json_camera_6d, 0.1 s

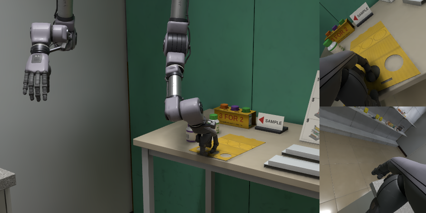R -399 -45 1757, 2 97 25, 5 25 -97, 96, tips 15 -12 123, 26 105 124, 5 106 125, -16 106 122, -40 102 103. L 182 182 1914, -1 97 23, -54 19 -82, 9, tips 15 -28 109, 22 -60 110, 5 -45 63, -12 -42 56, -28 -39 51. Base. Camera 676, -2 -97 -26
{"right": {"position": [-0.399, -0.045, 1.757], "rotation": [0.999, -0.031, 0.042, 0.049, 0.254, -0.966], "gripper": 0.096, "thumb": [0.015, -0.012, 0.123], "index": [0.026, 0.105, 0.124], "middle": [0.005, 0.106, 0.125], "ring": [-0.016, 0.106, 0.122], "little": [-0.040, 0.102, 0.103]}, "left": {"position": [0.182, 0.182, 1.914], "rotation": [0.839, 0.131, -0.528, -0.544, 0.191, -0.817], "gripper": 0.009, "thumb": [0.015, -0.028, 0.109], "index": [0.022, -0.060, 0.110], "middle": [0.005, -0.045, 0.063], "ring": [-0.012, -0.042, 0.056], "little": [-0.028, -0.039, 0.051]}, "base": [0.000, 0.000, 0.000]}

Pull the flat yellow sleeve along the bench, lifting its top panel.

{"right": {"position": [-0.398, -0.045, 1.758], "rotation": [0.999, -0.031, 0.042, 0.049, 0.254, -0.966], "gripper": 0.096, "thumb": [0.015, -0.012, 0.123], "index": [0.026, 0.105, 0.124], "middle": [0.005, 0.106, 0.125], "ring": [-0.016, 0.106, 0.122], "little": [-0.040, 0.102, 0.103]}, "left": {"position": [0.174, 0.185, 1.897], "rotation": [0.839, 0.137, -0.526, -0.543, 0.176, -0.821], "gripper": 0.000, "thumb": [0.018, -0.049, 0.098], "index": [0.021, -0.041, 0.098], "middle": [0.005, -0.044, 0.063], "ring": [-0.012, -0.042, 0.056], "little": [-0.027, -0.039, 0.051]}, "base": [0.000, 0.000, 0.000]}
